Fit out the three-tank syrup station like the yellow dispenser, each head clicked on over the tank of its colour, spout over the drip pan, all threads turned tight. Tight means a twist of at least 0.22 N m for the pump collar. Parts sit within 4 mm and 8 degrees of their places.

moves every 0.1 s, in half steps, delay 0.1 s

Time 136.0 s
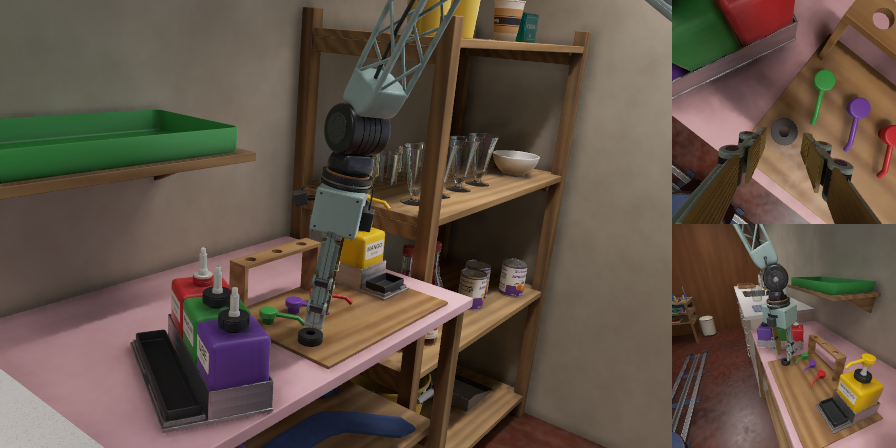C517 R501624529487599502515500599054e558442482

hold
R499498502503470500500
R497498500504440498500
R497496500504426498500
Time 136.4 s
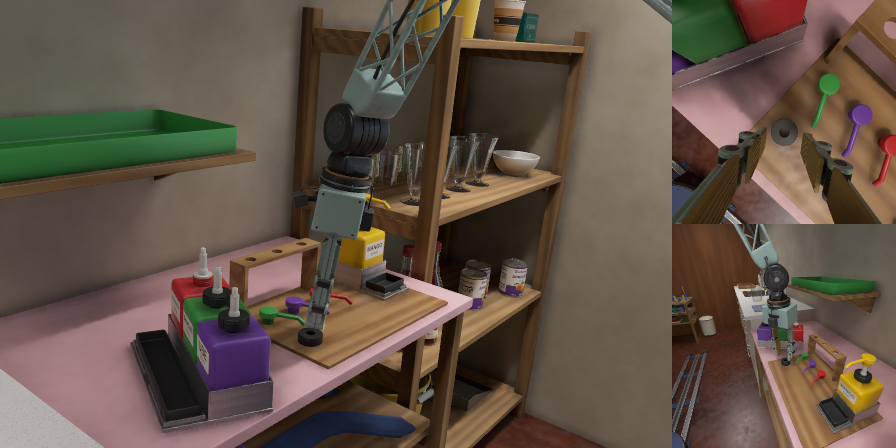C517 R500624529488599501493498600054e558442483

R497496500504424498500
R497496500504422498500
R496498499504420498500
R496498499504420498500
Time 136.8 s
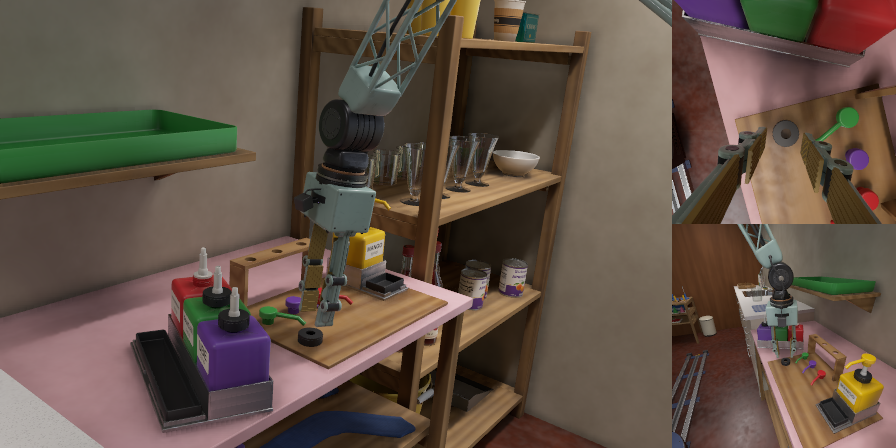C517 R500623529489599498446496584054e558443483

R497498500504420498500
R497496500504422498500
R497496500507422498500
R497496500507422498500
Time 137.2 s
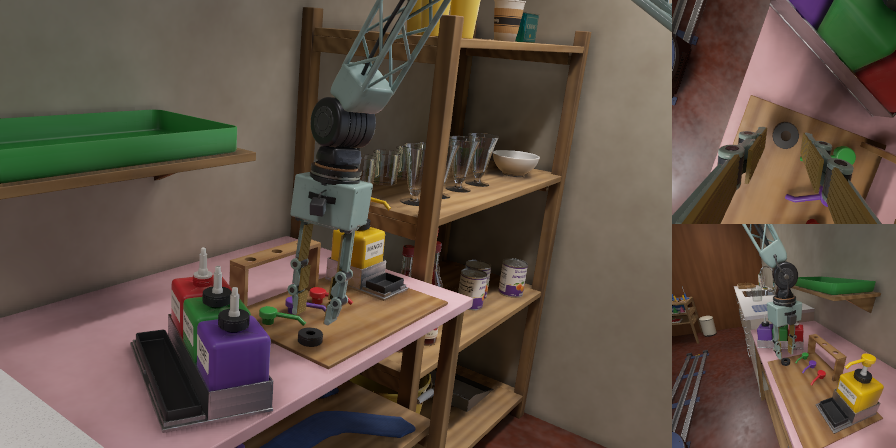C517 R499623529493600496408495538054e557444483

R497496500504422498500
R496496502504422498500
R497496500505420497500
R497496500505420497500
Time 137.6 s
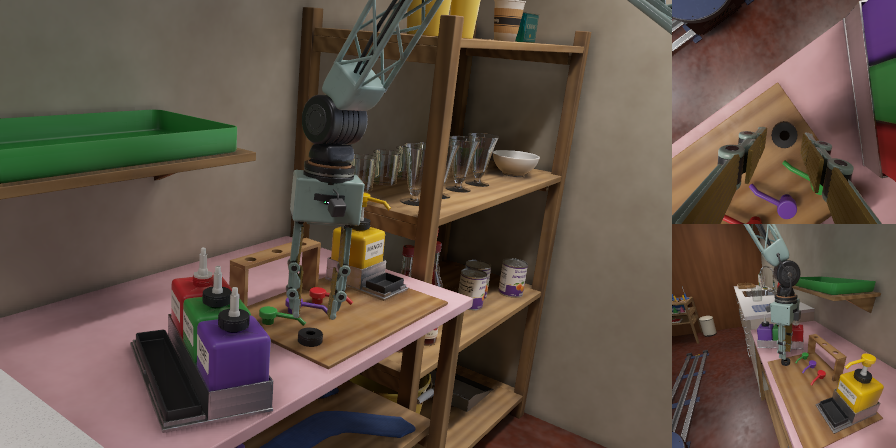C517 R499622529497600497404497472054e555445482

R497498500504422498500
R497498500504426498500
R497496500506434499500
R497498500504460498500
